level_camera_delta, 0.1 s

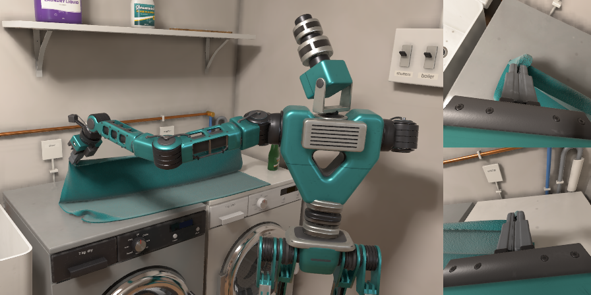R 135 435 1862, -73 24 64, 66 0 75, 3. L -505 432 1385, -56 74 38, 57 0 82, 4. Camera 627, 1 26 97, 100 -4 0

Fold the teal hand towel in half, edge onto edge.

R508514495496501495499 L506512491497501496498
